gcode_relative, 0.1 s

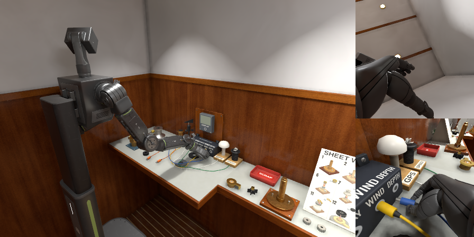R 581 -418 24, 60 1 -80, 0 -100 -2, 2, tips 13 30 104, 14 52 105, 5 37 60, -8 34 53, -18 33 48. L 354 200 487, 52 50 70, 6 79 -61, 81, tips 13 10 103, 18 -89 104, 3 -90 105, -11 -90 102, -24 -88 86. Base. Camera -415 -1002 731, 72 60 -35, 63 -78 -3

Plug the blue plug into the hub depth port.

T1 G91 G1 X-0.7 Y-3.1 Z5.2 A0.5 B0.0 C-0.5 S0.0
T1 M100 (middle) 0.5 0.1 -1.1
T1 M100 (ring) 0.0 0.0 -1.6
T1 M100 (little) -0.2 0.1 -1.4
